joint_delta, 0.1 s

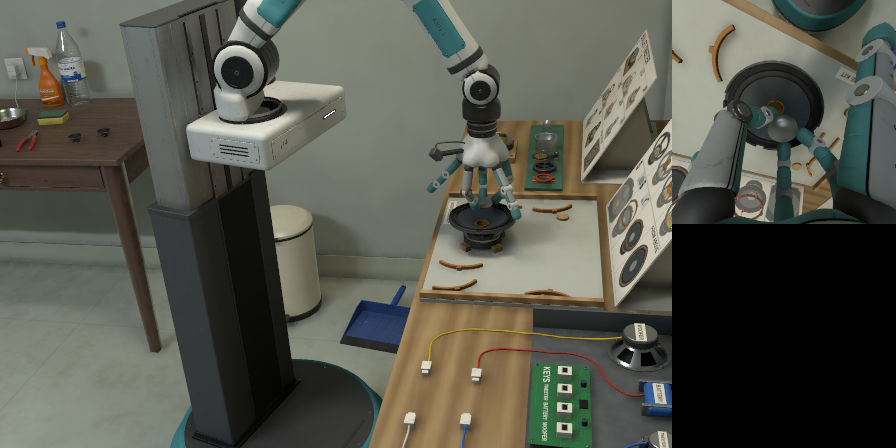R joints -19 35 114 1 31 -57, 512 155 105, 0 1 -100, 26 97 1, 35, tips 0 -26 147, 109 -36 132, 14 20 147, -15 21 146, -106 -35 135. Torso joints 748. Base. Camera 1082 -1312 863, -48 75 -45, 86 50 -9

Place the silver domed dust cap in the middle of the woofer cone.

R515519500494481490496t500502499i501500499m499498499r501499499l500500500 B500500500
